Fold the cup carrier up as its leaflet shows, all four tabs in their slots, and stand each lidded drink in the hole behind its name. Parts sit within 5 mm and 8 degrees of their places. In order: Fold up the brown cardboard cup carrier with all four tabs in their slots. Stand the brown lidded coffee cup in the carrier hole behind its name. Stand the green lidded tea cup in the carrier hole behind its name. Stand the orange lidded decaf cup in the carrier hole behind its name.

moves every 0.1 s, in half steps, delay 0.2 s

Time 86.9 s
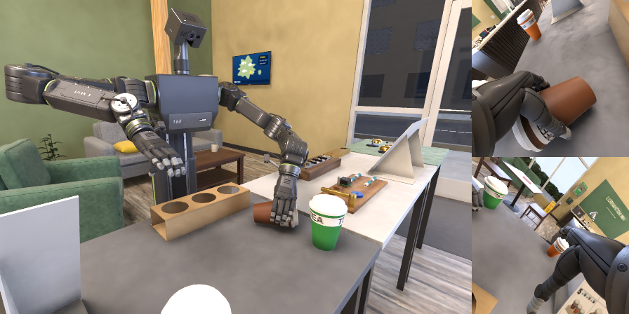C515 R462543382519597482569474433081t513469589i518610590m503610591r489611588l474605570e364490419 L532582413485599509525495597073t513513602i518429605m503427605r489423602l476410585e546533506

Lt501461503i500511499m500509499r500504500
Lt502456499i499521497m500512498r501505500
Lt501459499i499522497m500513498r501507500l500499500
Li499523497
hold
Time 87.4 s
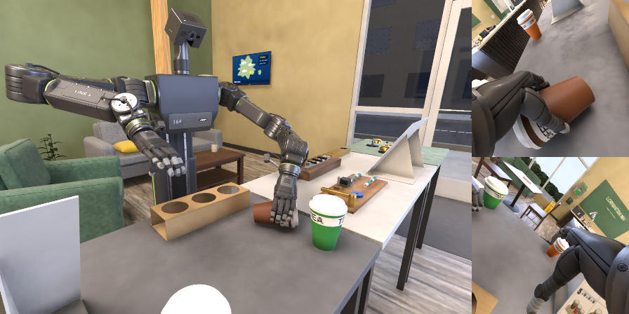C515 R462543382519597482569474433081t513469589i518610590m503610591r489611588l474605570e364490419 L532581413485599509524495597068t514506604i518427605m503425605r489423602l476412586e546533506

Lm501513498l500501501
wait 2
L500494502
L500488502t499460498r500507500l500502501
L500478502495504492500
L498468504489508481500e517482509
L498464506482512467500i500523497m501514498l500502501
L497464508475516456500
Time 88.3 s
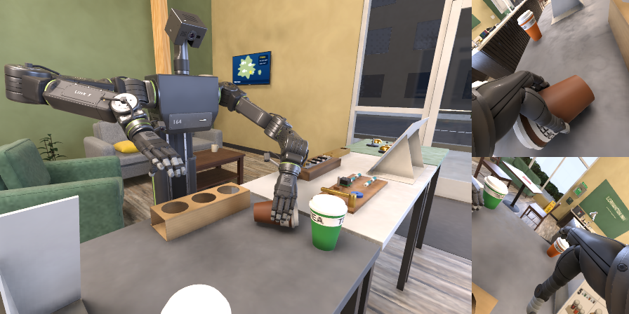C515 R462543382519597482569474433081t513469589i518610590m503610591r489611588l474605570e364490419 L532580413487599508525495597067t514506604i517427605m503425605r489424602l477415587e547532506

L495468510471520448500
L495470510470522444500
L495476510470522444500
L495480510470522444500t498461498l499500500
L495484510470522444500
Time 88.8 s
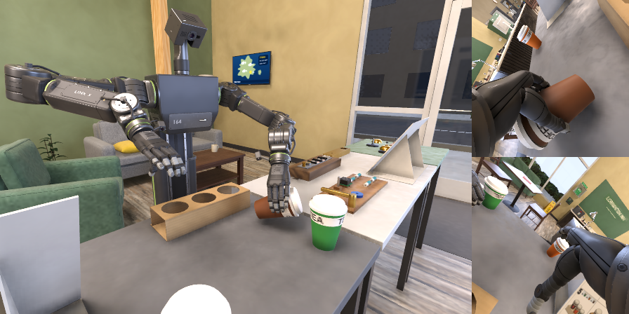C515 R462543382519597482569474433081t513469589i518610590m503610591r489611588l474605570e364490419 L533574413519598491536502593067t515506604i517427605m503425605r489424602l477417588e551530511

L495488510470522442500
L497492510470522442500
L497496510470522442500
L499500510468524442500t497460498m500513498l499498499
L499504510468524442500
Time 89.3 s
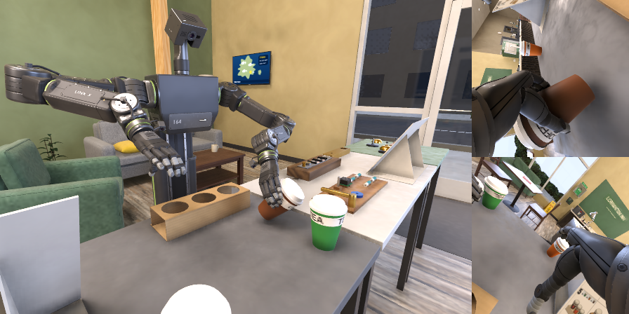C515 R462543382519597482569474433081t513469589i518610590m503610591r489611588l474605570e364490419 L533572414551580468550503587067t515506604i517427605m503425605r489424602l477418589e553531516

L501510510468522442500
L501514508470522444500
L499518508475518452500t496461498r501507500l500498499
L499520508481516461500
L500520506488510475500
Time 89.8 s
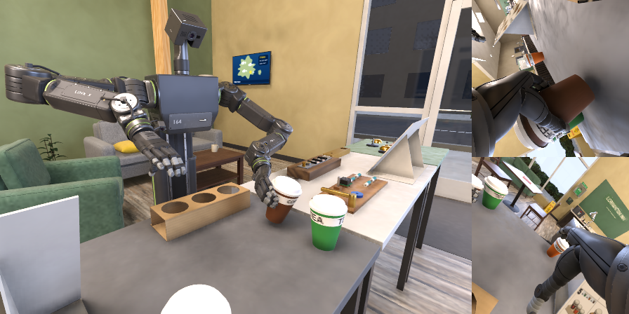C515 R462543382519597482569474433081t513469589i518610590m503610591r489611588l474605570e364490419 L534572414569547445563498578067t515506604i517427605m503425605r489424602l477417588e552538522

L500516504l499497499
L502512502
L500510504498500498500
hold
hold
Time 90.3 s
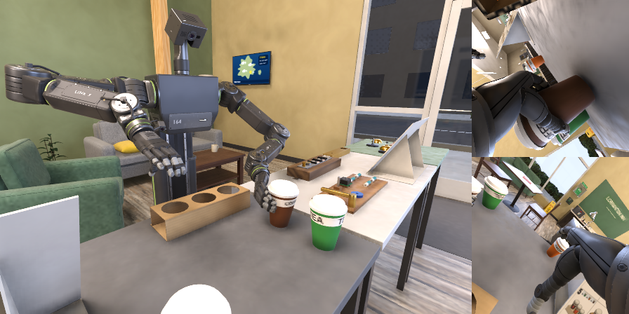C515 R462543382519597482569474433081t513469589i518610590m503610591r489611588l474605570e364490419 L534575415572533438567494574067t513506604i517427605m503425605r490424602l477414587e549543525

hold
L502502502
hold
hold
L500498502500500500500t499461499r500507500l500498499
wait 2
Li500521497m501512499r500506500l500502501
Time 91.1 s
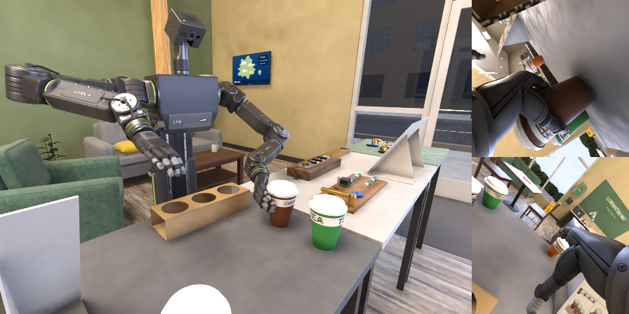C515 R462543382519597482569474433081t513469589i518610590m503610591r489611588l474605570e365490419 L534576415572532438567494574067t512506604i517427605m503425605r489424602l477413586e549544525

hold
Lt499462499l500501500
hold
Lt500462499l500497499
Lt499473501i500515499m500509499r500505500l500498499
Lt500492501i500504500m500503500r500501500l500501500
Lt500501500i500499500m500499500r500499500
Li500498500m500498500r500498500l500499500
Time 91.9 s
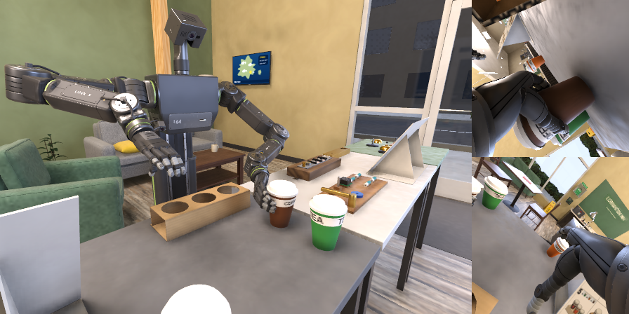C515 R462543382519597482569474433081t513469589i518610590m503610591r489611588l474605570e364490419 L534576415572532438567494574068t512506604i517427605m503425606r489424602l477412586e549544525

Lt499501500i500498500m500498500r500498500
Lt499501500i500498500m500497500r500497500l500497498
Lt499504499i500492500m500492500r500492500l500495497
Lt499510495i500484498m500486499r500487499l499488490
Lt500514491i500481494m500483496r500485496l497485486
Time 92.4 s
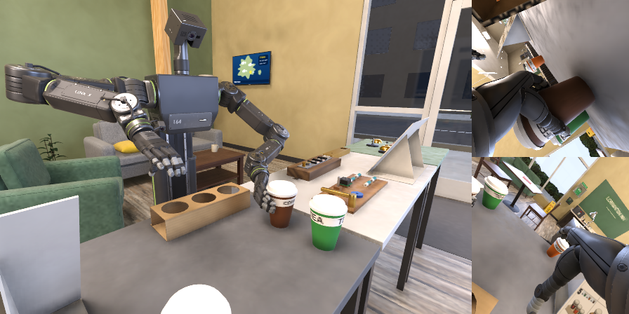C515 R462543382519597482569474433081t513469589i518610590m503610591r489611588l474605570e364490419 L534576415572532438567494574074t513510603i517424605m503423606r489421602l477411585e549544525

Lt503519486i500481491m500485493r500483492l498489490
Lt498511491i500488492m500486491
Lt499503498i500491493r500491495l499497496
Lt498497503l499497496
Lt500495504i500497496
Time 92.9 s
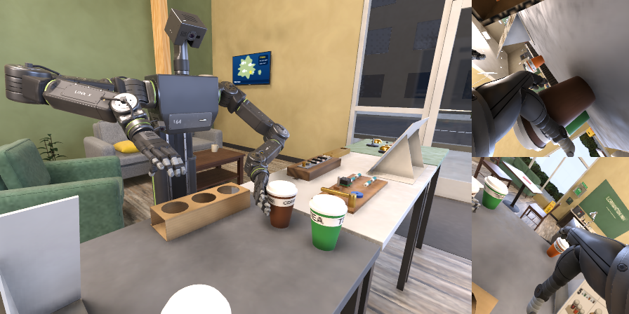C515 R462543382519597482569474433081t513469589i518610590m503610591r489611588l474605570e364490419 L534576415572532438567494574081t514530591i517402600m503401599r489399596l475397573e549544525

L496498506t500499500i500495496m500496498r500496497
L481492519t501501498
L466482534502498502500t501503497i500496497m500496497r500496496
L453462545507498511500t501504497i500496497m501496497r500496496
L453446547514496523500t500503497
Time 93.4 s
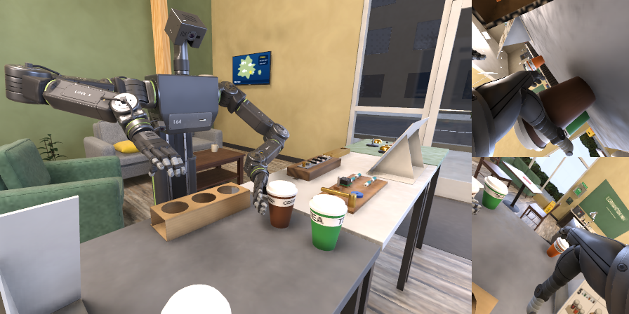C515 R462543382519597482569474433081t513469589i518610590m503610591r489611588l474605570e364490419 L533576415572532438567494574081t512527593i517394593m503393595r489393592l474395569e549544525

L467432536523492538500
L484428523531490548500m500500499
L499426512534488554500
L506428504538490559500
L512432499538490561500
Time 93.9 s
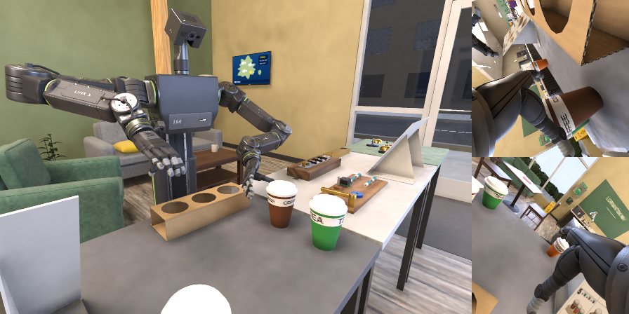C515 R462543382519597482569474433081t513469589i518610590m503610591r489611588l474605570e364490419 L526567422567549445565497576081t513531589i517390590m504390592r489389588l474394569e552539526

L519442493538490561500
L525454488538488561500
L529466482538488561500
L534474476536488561500
L538482473536488561500
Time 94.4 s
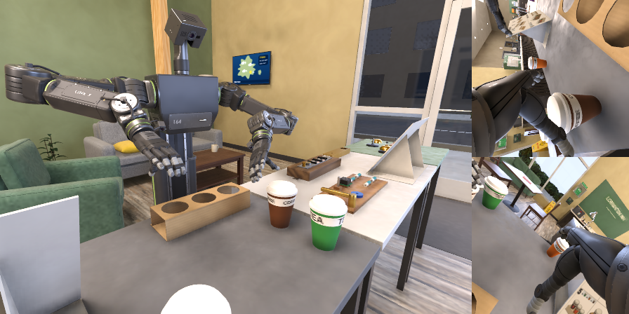C515 R462543382519597482569474433081t513469589i518610590m503610591r489611588l474605570e364490419 L528556423544583466559502581081t513531589i517390590m504390591r489389588l474394569e558526521

L540486471536488561500
L538490473534490556500
L525492482523492540500
hold
L504498500503498508500
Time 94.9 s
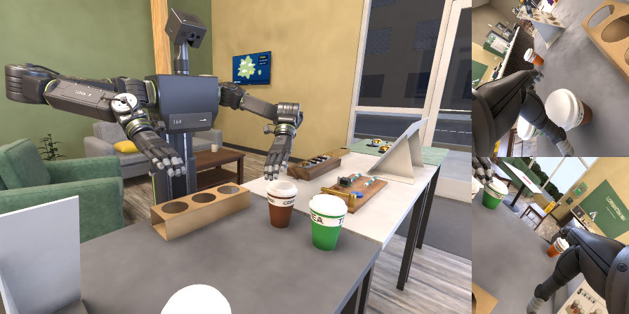C515 R462543382519597482569474433081t513469589i518610590m503610591r489611588l474605570e364490419 L534554418508599492551503586081t513531589i517390590m504390591r489389588l474394569e556521513

hold
hold
hold
L502522502t500497503i500504502m500503503r500504503l501502503
L502546502t500497502m500501500r500508506l502506507e496514502
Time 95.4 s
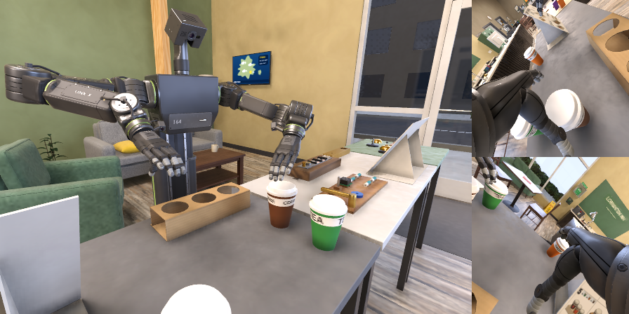C515 R462543382519597482569474433081t513469589i518610590m503610591r489611588l474605570e364490419 L535553417498600497549503587081t513531589i517390590m504390591r489389588l474394569e555521511

L502562502t500490507i500508505m500503501
L502562502t500497503i500504504m500504504r500503502l501502502
L500546502i500503503m500503504r500503503l501503503
Lt500501500i500503503m500503504
Lt500499501m500505503
